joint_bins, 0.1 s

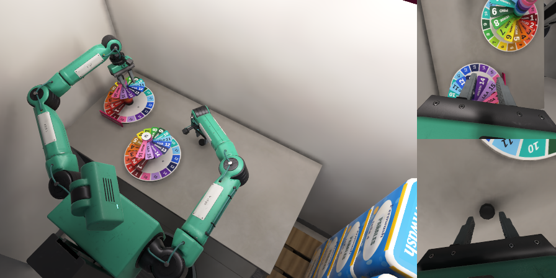R joints 95 1 -108 64 -78 76 -109, 674 66 62, 1 0 -100, 19 98 0, 52. L joints 114 61 -101 77 -66 102 -84, 610 463 291, -6 -25 -97, -97 22 0, 41. Torso joints 617. Base. Camera 14 -452 1371, 43 31 -84, 58 -81 -1

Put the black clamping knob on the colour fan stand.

126 127 127 127 127 126 128 119 128 128 128 128 128 128 128 96 128 128 128 128
